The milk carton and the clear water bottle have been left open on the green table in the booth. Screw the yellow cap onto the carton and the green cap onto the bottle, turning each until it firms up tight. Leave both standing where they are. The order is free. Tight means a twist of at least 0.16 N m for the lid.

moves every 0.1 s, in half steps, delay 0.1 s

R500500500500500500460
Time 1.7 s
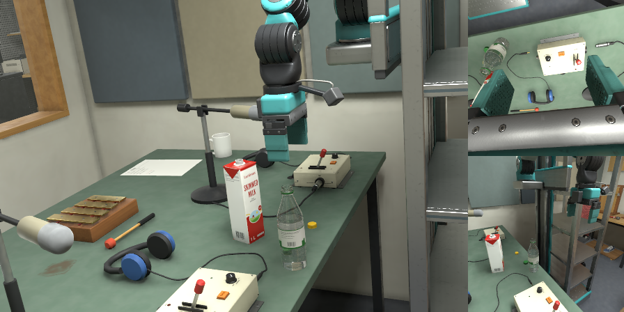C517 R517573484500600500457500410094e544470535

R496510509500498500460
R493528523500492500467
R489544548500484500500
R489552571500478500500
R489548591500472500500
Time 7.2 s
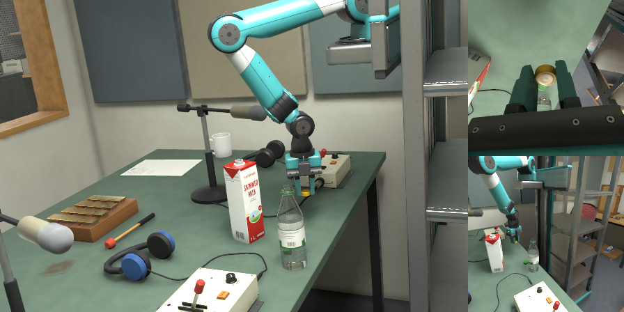C517 R533635596500600500600500500026e493522591

R457392485501452498500
R446398485500450500500
R432406486500450500500
R421412488500452500500
R411426490500454500500
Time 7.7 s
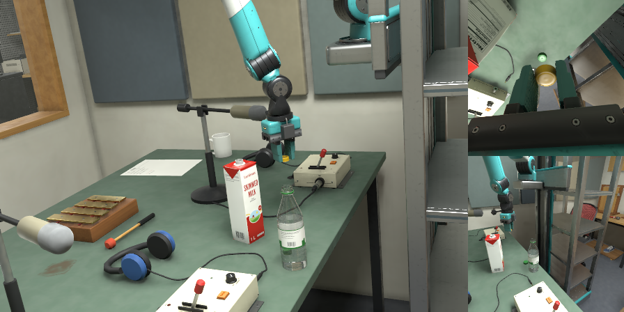C517 R517606592500600500589500547026e499480589

R402440493500458500500
R405460496500466500500
R411476501500472500500
R432496503500480500500
R454508503500488500500
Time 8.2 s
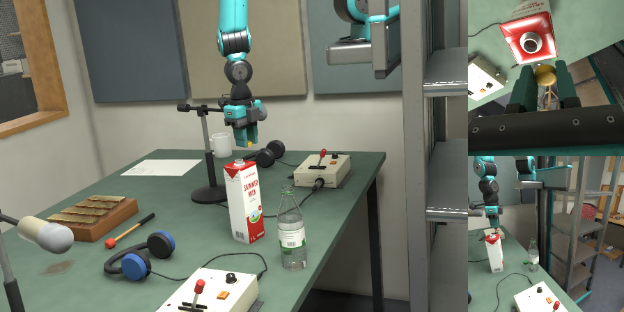C517 R494597592500600500571500571026e504469593

R476508501
hold
hold
R500516500
R497530501
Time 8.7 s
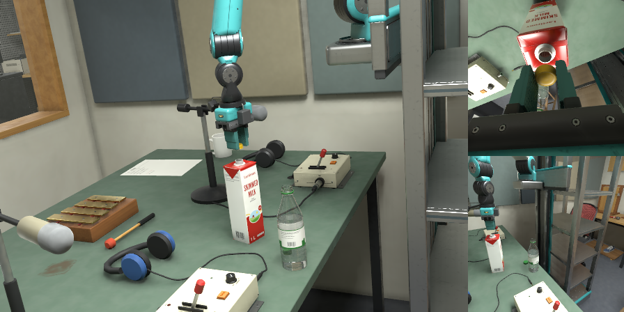C517 R491599592500600500569500572026e503472593

R497534501
R500528500
R500522500
R500518500
R500514500
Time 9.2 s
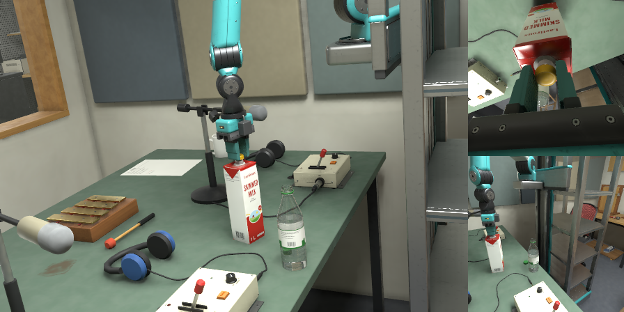C517 R491606592500600500569500572026e500478593

R500510500
hold
R500500500
hold
hold
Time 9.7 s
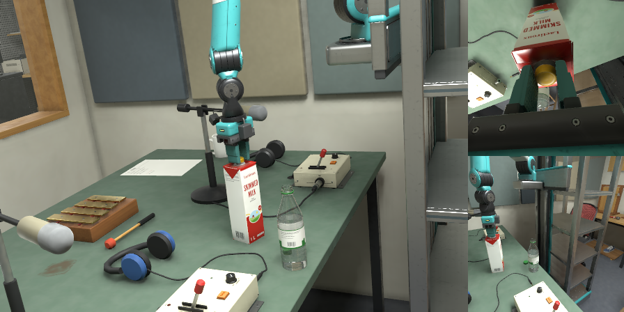C517 R490607592500600500569500572026e499480593

R500504500500522500500
R500506500500550500500
R500508500499576502500
R500508500499594502500
R500508500500608500500
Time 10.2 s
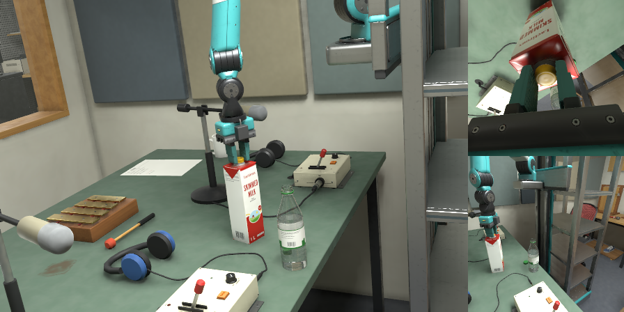C517 R490607592500600500592500539026e499480593

R500510500500614500500
R500510500499616502500
R500510500499616502500
R502512501500616500500
R502512501500616500500
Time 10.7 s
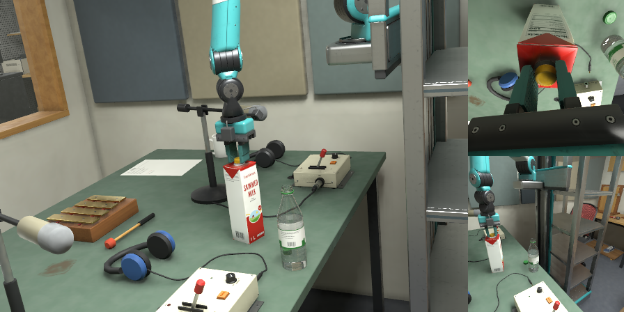C517 R490608592500600500581500441026e499480593

R502512501500616500500
R502514501502614501500
R502514501502616501500
R502514501500616500500
R503516499500616500500
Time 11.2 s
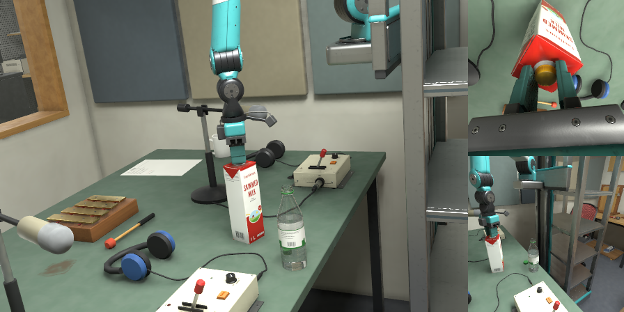C517 R490608592500600500490500401026e499480593

R503516499500616500500
R503516499500616500500
R502518501498618499500
R503518499498616499500
R503518499498616499500
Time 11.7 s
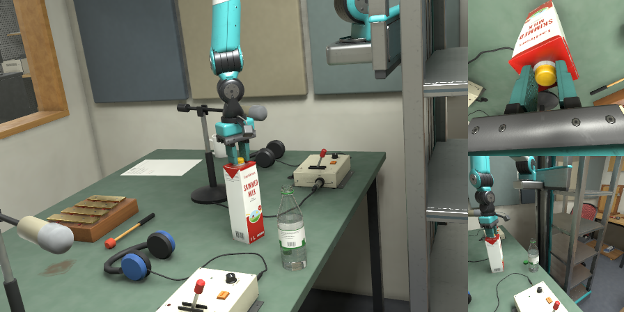C517 R490608592499600500405499469026e499480593

R503518499500606500500
R503520499498600499500
R503520499498584499500
R503520499500570500500
R503518499500554500500
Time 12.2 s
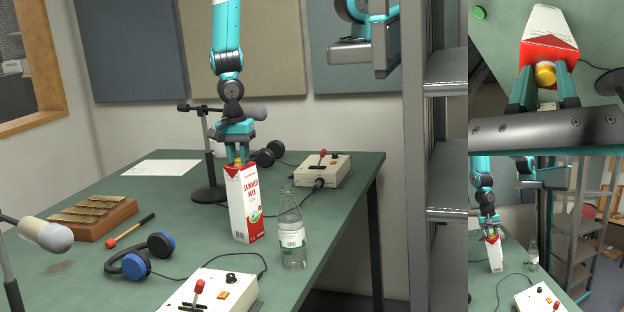C517 R490608592499600500412499548026e499481593

R501518498498540499500
R501518498500526500500
R501518498500514500500
R501518498498510499500
R500518500498508499500
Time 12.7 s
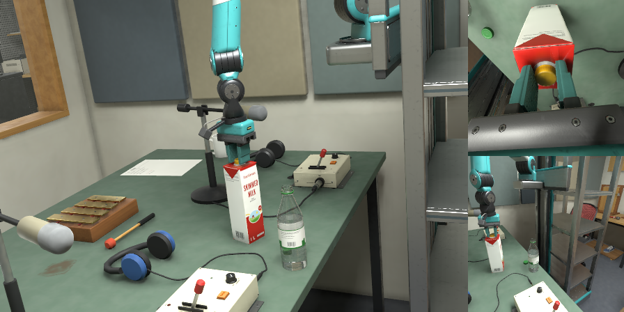C517 R491608592499600500424500566026e499481593

R500518500500508500500
R500518500500508500500
R500518500500508500500
R500518500500508500500
hold
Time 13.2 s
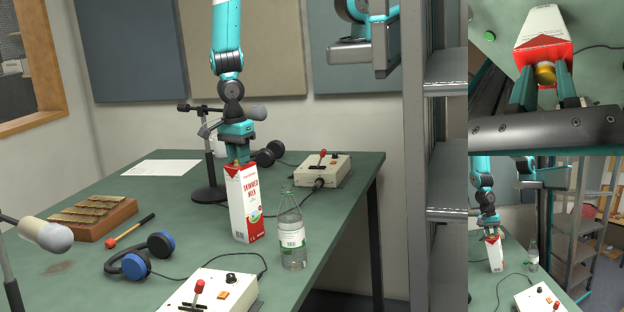C517 R491608592500600500428499569026e499481593

R500518500498506499500
R500518500500508500500
R500518500500508500500
R500518500500510500500
R500500500500498500500
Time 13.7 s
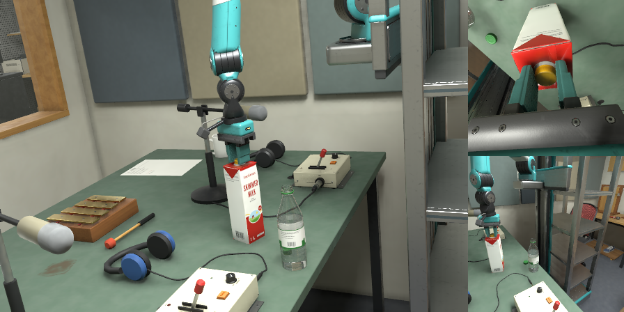C517 R491608592500600500432500573026e499481593

hold
hold
hold
hold
R500500500500500500522
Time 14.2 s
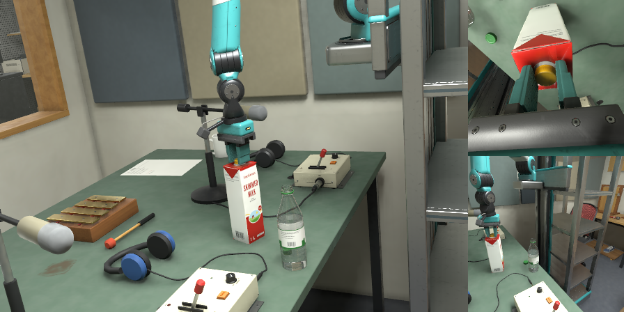C517 R491608592500600500430500571026e499480593

hold
hold
hold
R500490500500498500500
R504470500500490500500
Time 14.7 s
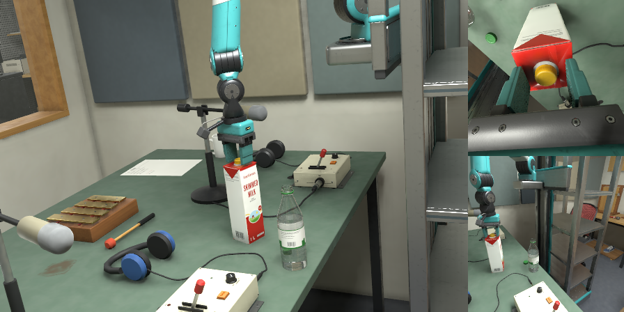C517 R491608592500600500430500571048e499480593

R523458496500474500500
R555462492500448500500
R580482485501426498500
R590504480501412498500
R589522478500404500500
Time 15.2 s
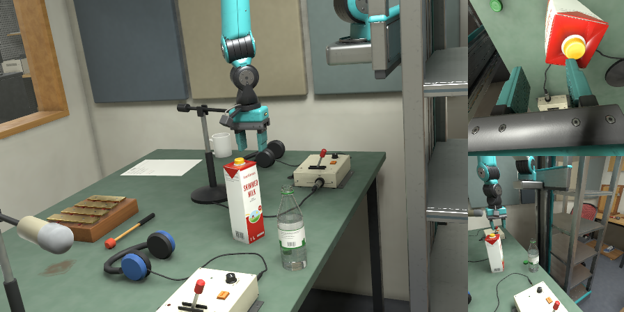C517 R503600590500600500406500535048e503472591

R583536475500400500500
R574546472500396500500
R564554470501394498500
R555560470501396498500
R543566468500398500500
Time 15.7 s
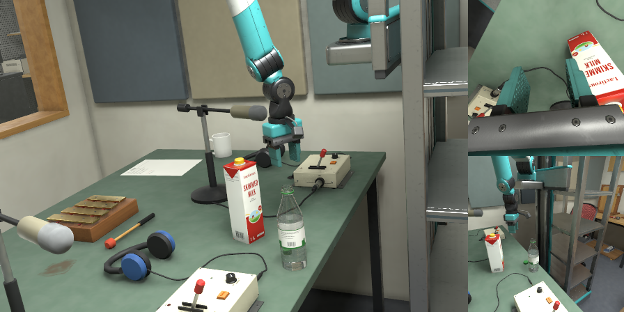C517 R523612583500600501417500445048e501485576

R533572466500396500500
R524578462500396500500
R515580463498400499500
R504586463498400499500
R495586465500406500500
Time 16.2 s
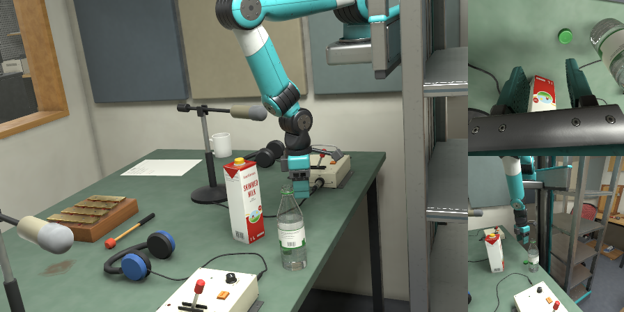C517 R529635572500600500505500400048e504512557

R489580468500418500500
R486570475500434500500
R487552484500456500500
R493534491500474500500
R497516497500488500500
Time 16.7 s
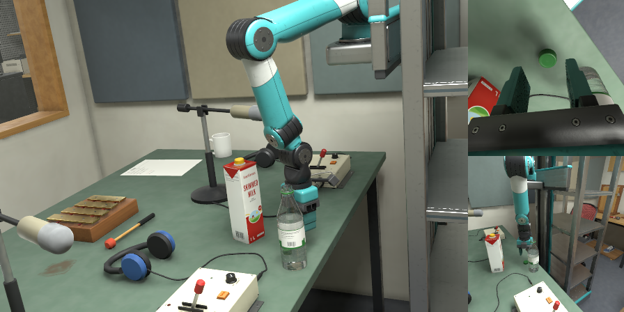C517 R527651566500600500554500416048e508526554

hold
hold
R493520497
R485542494
R487552495
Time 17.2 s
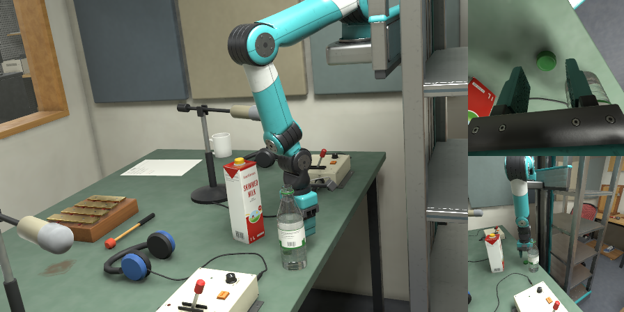C517 R526655566500600500556500417048e508528554

R494548498
R498538499
R500524500
R500512500
hold
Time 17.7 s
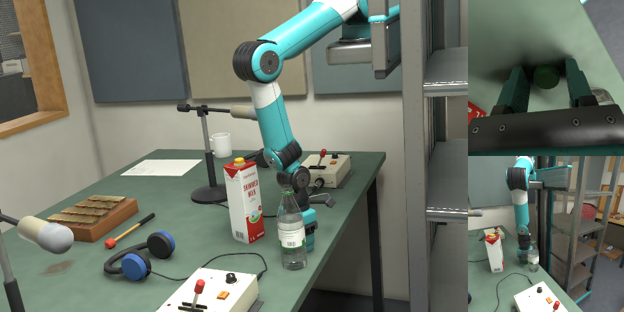C517 R524665566500600500556500417048e510539556

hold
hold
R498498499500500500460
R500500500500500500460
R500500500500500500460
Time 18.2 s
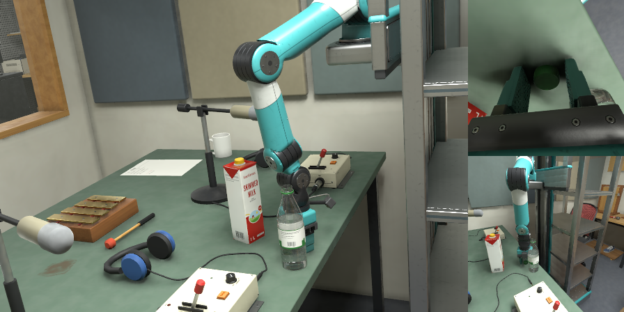C517 R524665565500600500556500417031e509539556

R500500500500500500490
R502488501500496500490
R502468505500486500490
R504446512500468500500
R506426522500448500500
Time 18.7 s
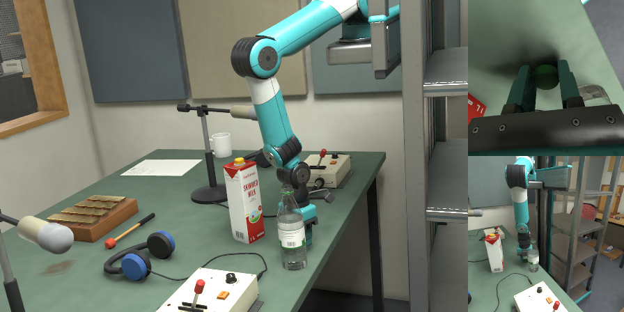C517 R525658567500600500565500424031e508533556

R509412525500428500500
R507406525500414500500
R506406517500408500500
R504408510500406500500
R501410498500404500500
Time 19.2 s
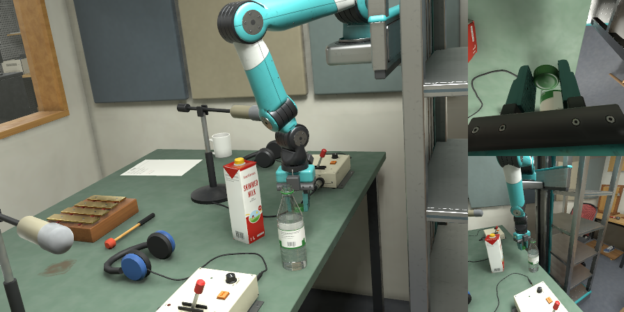C517 R526637572500600499598500481031e503515559

R494412487502402501500
R492414473502402501500
R488420461500402500500
R482428448501404498500
R477434435500406500500
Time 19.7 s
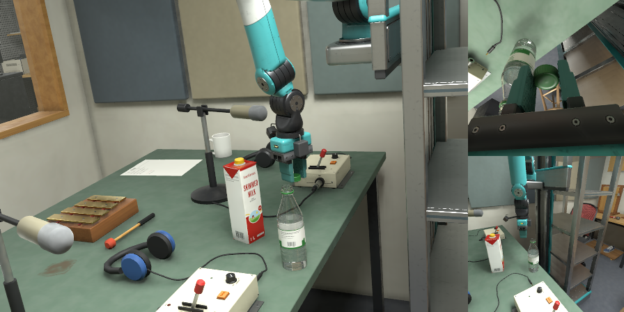C517 R524614565500600500576500565030e508490556

R474444425500412500500
R476460426500424500500
R479476433500444500500
R482490448500462500500
R489500468500478500500
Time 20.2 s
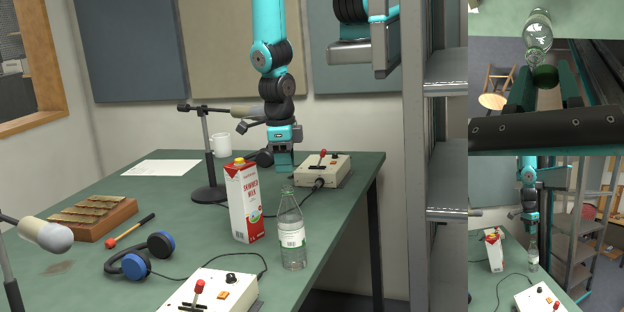C517 R518603547500600500519500598030e520475550

R494502487500490500500
hold
hold
hold
R502514501
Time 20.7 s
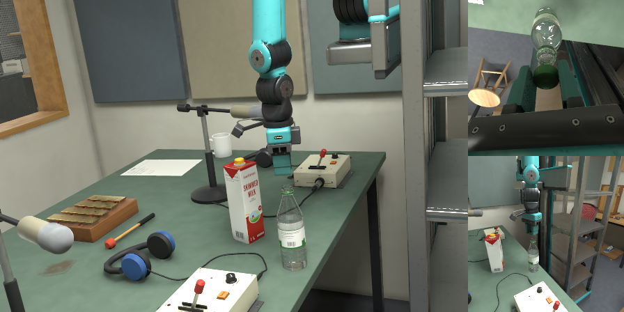C517 R517603545500600500512500599030e522475548

R504528500
R504534500
R502528501
R500522500
R500518500
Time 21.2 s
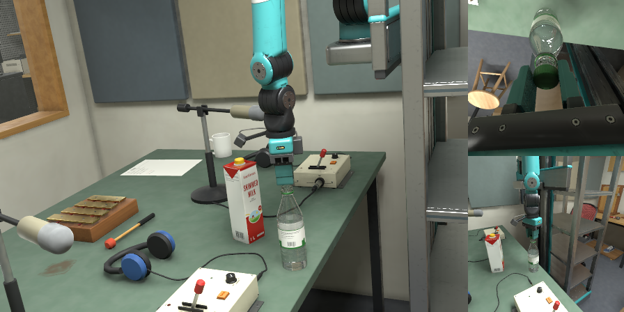C517 R518610545500600500512500599030e520482546

R498514499
R500512500
R500508500
hold
hold
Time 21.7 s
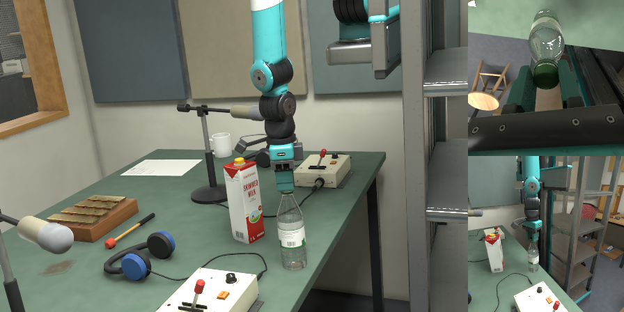C517 R518613545500600500512500599030e519485545

hold
R500502500498524499500
R500504500498550499500
R499506502499576502500
R501506503500596500500
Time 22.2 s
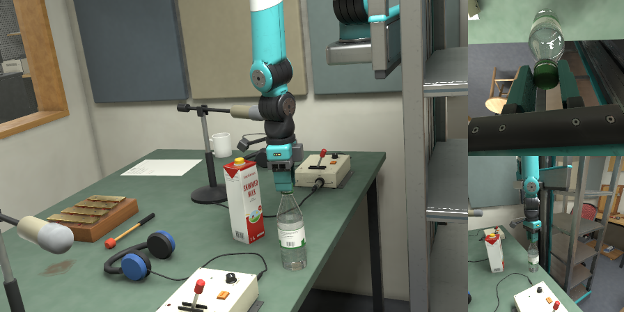C517 R518613545500600500543500590030e519485546

R501508503500608500500
R501508503500612500500
R503510503500616500500
R503510503500614500500
R504512501500616500500
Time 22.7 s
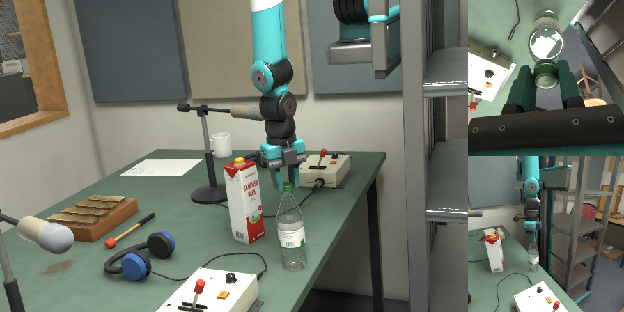C517 R518613545500600500599500512030e519485546

R504512501500616500500
R504514501500616500500
R504514501500616500500
R503516499500614500500
R503516499500614500500
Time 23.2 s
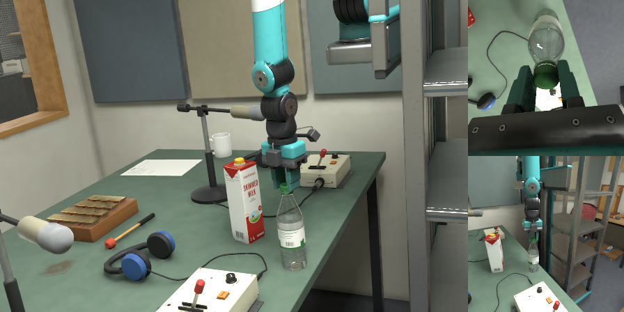C517 R518613545500600500567500426030e519485545

R503518499498614499500
R503518499498616499500
R503520499498616499500
R501520498498616499500
R501522498498616499500
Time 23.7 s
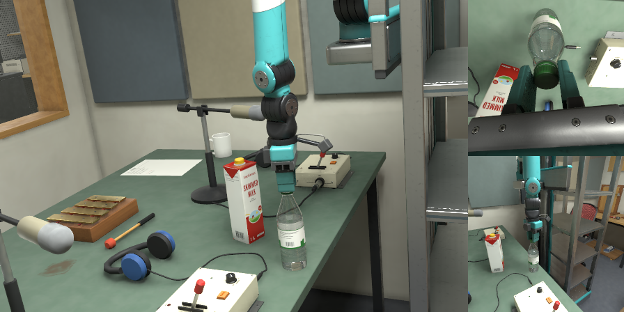C517 R518613544499600500469500405030e519485545

R501522498498612499500
R500522500498608499500
R500522500498600499500
R500522500498582499500
R500522500498568499500
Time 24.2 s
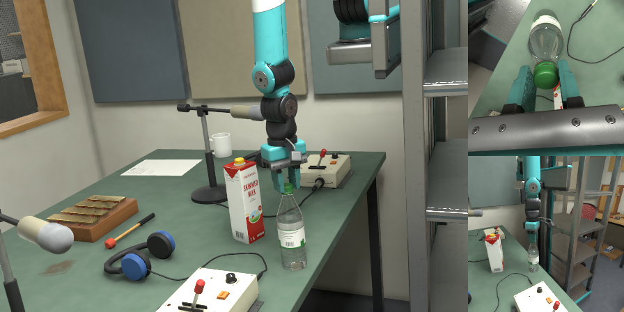C517 R518614544500600500405500469030e519486545

R500522500500554500500
R500522500500542500500
R500522500498530499500
R500522500498522499500
R500522500500516500500
